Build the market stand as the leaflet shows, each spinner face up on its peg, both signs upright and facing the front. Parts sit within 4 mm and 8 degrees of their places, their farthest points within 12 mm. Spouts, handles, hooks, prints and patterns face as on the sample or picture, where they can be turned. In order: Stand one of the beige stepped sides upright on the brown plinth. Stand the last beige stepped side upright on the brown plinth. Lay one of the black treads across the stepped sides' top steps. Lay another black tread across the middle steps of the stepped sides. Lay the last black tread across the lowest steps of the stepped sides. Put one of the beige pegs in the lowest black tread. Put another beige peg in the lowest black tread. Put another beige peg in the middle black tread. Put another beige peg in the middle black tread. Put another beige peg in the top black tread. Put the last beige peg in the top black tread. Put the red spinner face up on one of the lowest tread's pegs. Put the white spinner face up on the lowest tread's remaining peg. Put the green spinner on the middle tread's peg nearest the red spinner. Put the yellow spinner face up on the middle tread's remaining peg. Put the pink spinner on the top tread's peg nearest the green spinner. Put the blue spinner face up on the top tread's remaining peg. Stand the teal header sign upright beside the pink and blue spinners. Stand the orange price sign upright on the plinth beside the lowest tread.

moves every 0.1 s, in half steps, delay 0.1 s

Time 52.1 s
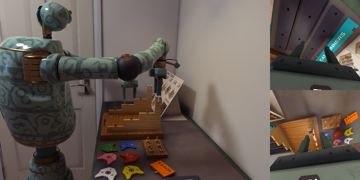C514 R530565497499600499514499401040e495525434 L493604610500600500593500536069e421546620

R504546510 L513534499500540500500
R500554500 L508532497499524498500
R499552498 L503526501501510497500
R499544498 L500516500
R499534498
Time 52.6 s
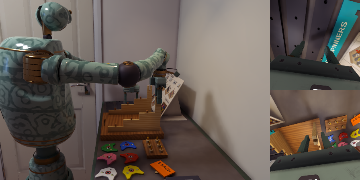C514 R531577500500600499511499401040e495531438 L496613610500600501599500511069e424552616

R499518498
hold
hold
L498510501
L498520501
